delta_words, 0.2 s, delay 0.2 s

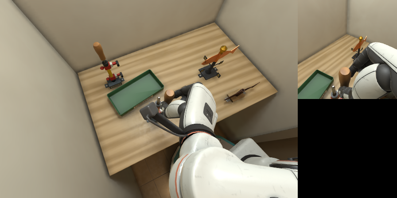R 60 419 170, -37 85 37, 71 0 71, 6, tips 21 46 176, 22 83 178, 9 64 89, -14 61 80, -31 60 72. Base. Camera 711, -1 92 39, 100 1 0

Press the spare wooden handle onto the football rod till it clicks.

R left 24 down 4 away 27 tipaway 1 close 6t507540483i508460480m500500500r500500499l501500500 B500500500
